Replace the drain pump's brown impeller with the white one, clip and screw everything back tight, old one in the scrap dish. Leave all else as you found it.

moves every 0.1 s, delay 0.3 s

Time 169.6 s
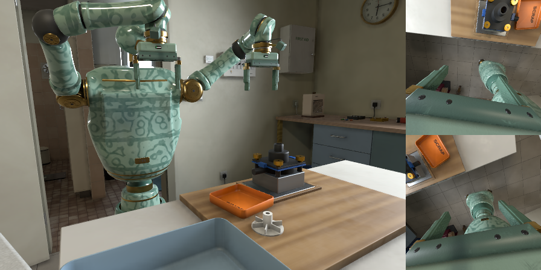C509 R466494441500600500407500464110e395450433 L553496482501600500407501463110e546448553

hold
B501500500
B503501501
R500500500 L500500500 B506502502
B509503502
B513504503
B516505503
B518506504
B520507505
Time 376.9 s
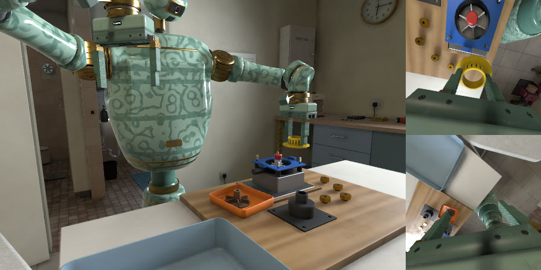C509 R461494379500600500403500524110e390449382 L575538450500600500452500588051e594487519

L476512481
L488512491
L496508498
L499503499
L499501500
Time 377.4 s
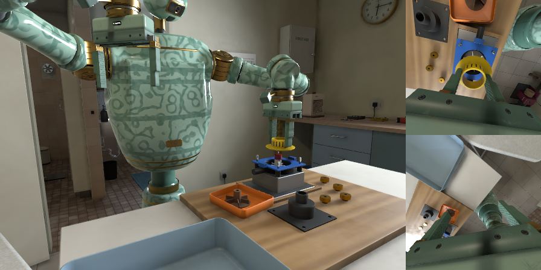C509 R460494379500600500403500524110e390449382 L558538434500600500452500588051e591494496

hold
hold
hold
hold
L500506500
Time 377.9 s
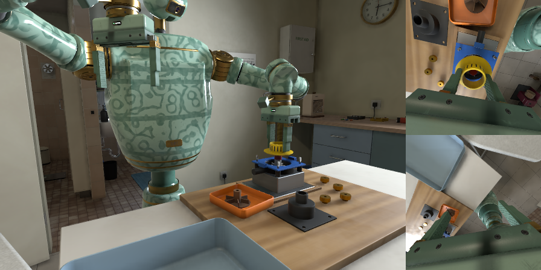C509 R460494379500600500403500524110e389449382 L557541433500600500452500588051e591496495

L500512500
L499515501
L500515501
L500514500
L500511500
L500506501
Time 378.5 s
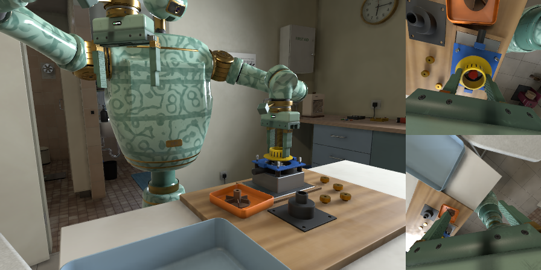C509 R461494379500600500403500524110e389449382 L557546433500600500453500588051e590498496

hold
L500502501
hold
L500500500500500500500
hold
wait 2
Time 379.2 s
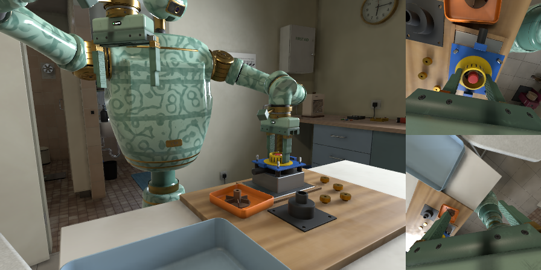C509 R460494379500600500403500524110e389449382 L557549433500600499453501588051e589501497

L500500501500500500515
hold
L500499500
L500493500
L499485501
L499479499
L500476496
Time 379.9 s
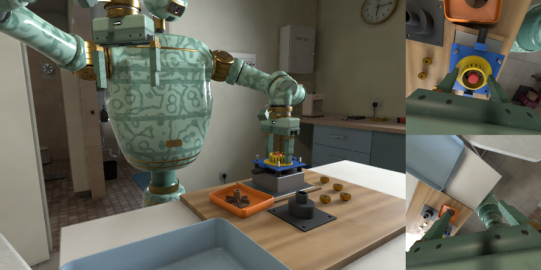C509 R461494379500600500403500524110e390449382 L557549433500600499453501588066e589501497

L500481482501500500500
L500489465501500500478
L499499453
L499505447
L499510447e474512458
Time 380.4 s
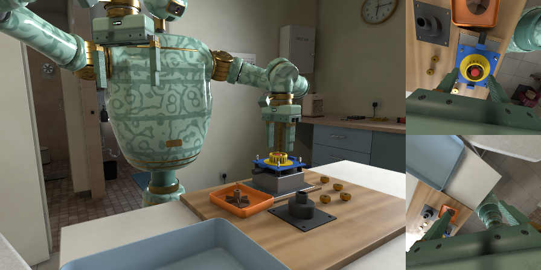C509 R460494380500600500403500524110e390449382 L557539430500600500452500588066e590495492

L499513447499499500500e470513459
L498518450e468513462
L498521454499500500500
L499520468
L500517483499500499500
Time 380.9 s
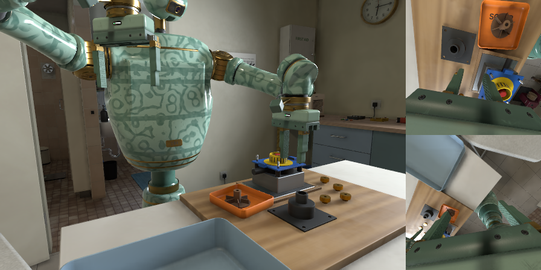C509 R461494379500600500403500524110e390449382 L558541405500600501453499588044e580499469

L501511493
L500505497
hold
hold
L500500501
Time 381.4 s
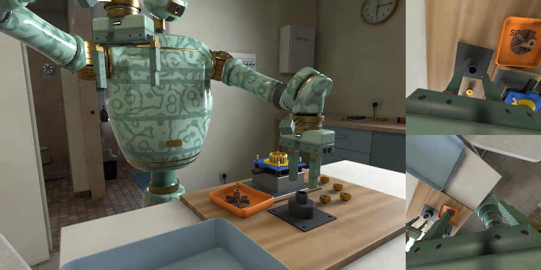C509 R460494379500600500403500524110e390449382 L558550387500600501452499588044e568503458

hold
hold
hold
L500505501
L500511501
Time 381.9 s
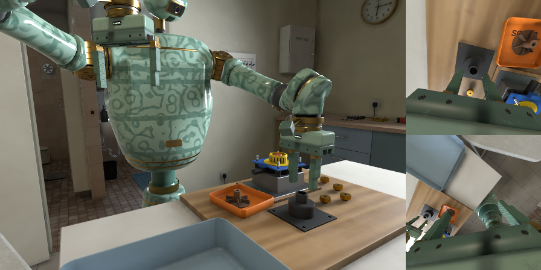C509 R460494379500600500403500524110e389449382 L558551387500600500452500588044e568503458

L500516501
L500517500
L500515501
L500512501
hold
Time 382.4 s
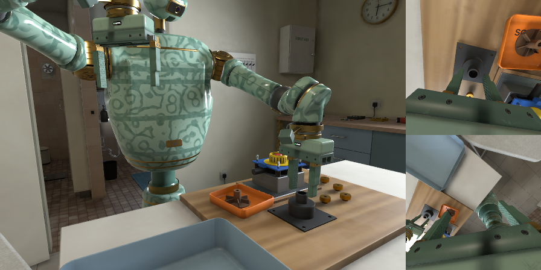C509 R460494379500600500403500524110e389449382 L558555387500600500452500588044e567505458

L500501500
hold
L499500501500500500460
L500499501500500500460
L500500501500500500473
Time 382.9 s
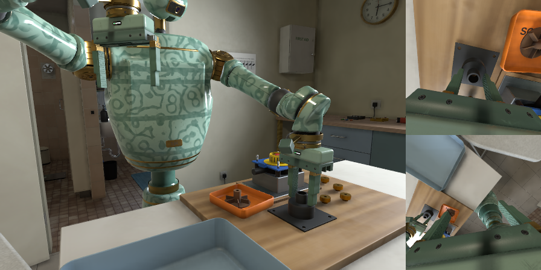C509 R460494379500600500403500524110e389449382 L559560387500600500452500588044e566507459

hold
L500495500
L500487500
L500474501
L500462504
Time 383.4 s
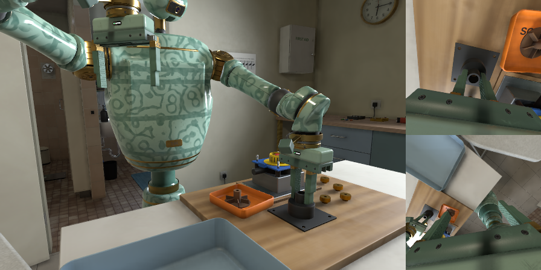C509 R460494379500600500403500524110e390449382 L558560387500600500452500588027e566507459

L500453509
L500450515
L501453523
L501460531
L501467539
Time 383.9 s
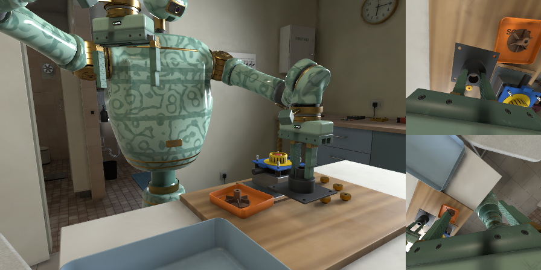C509 R460494379500600500403500524110e389449382 L558543390500600499452501588027e571501459

L500476546500501500500
L500486550
L500496552
L500504550e517502540
L500512547
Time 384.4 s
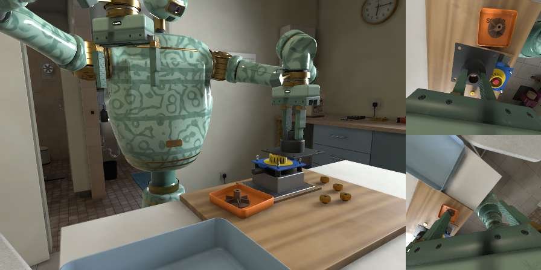C509 R460494379500600500403500524110e389449382 L558526409501600499453502588027e584489471

L500516536
L500515521
L500511509
L500505503
L500501501
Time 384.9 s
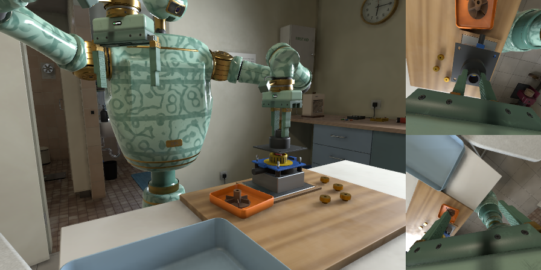C509 R461494380500600500403500524110e389450382 L557531432500600500453500588027e592490491

hold
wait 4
L500501501
L500503501
L500505500
L501505500
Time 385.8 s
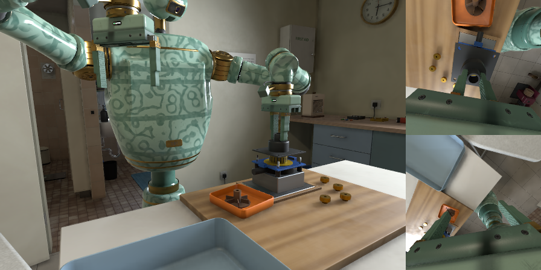C509 R461494379500600500403500524110e390449382 L557533433500600500453500588027e592491494

L501505500
L500505501
L499505501
L499505501
L500505500500499500500
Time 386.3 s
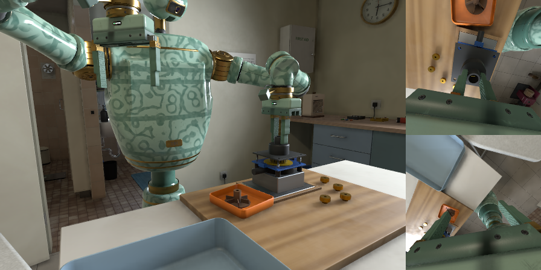C509 R461494379500600500403500524110e390449382 L557536433500600500453500588027e592493495

L500505500
L500505500
L500505501
L500505501
L500506500
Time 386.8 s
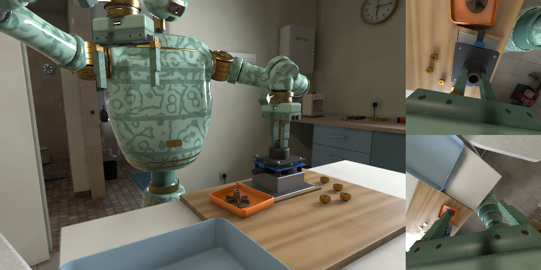C509 R461494379500600500403500524110e389449382 L557539433500600500452500588027e591495495

L500504500
hold
hold
L500500500
hold
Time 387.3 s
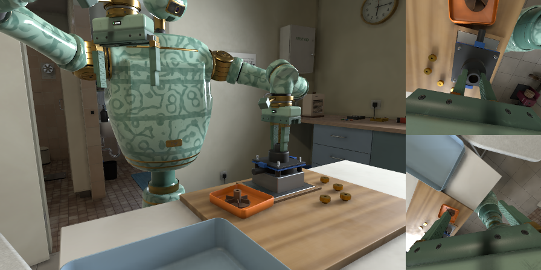C509 R460494379500600500403500524110e389449382 L557541433500600500452500588027e591496495

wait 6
L500500500500500500517
hold
hold
hold
L499498501500498500500
L499492501499491500500
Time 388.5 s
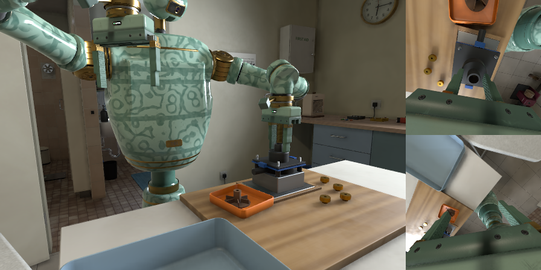C509 R461494379500600500403500524110e390449382 L557541433500600501452500588044e591496495

L500485500499484500500
L501478500500481500500
L505476501500480500500
L516483502500480500500
L529494504501480500500
L540507506501481500500
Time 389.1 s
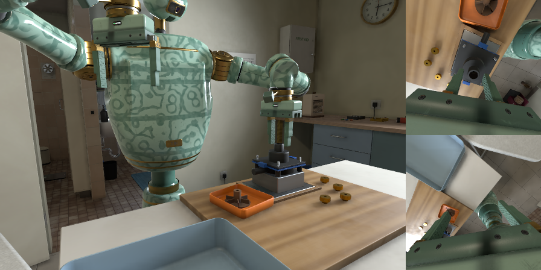C509 R461494379500600500403500524110e390449382 L557537433500600500439500579044e592491495

L546517506500480500492
L546524506500480500500
L543528506500480500500
L541533506500480500500
L536536505500481499500
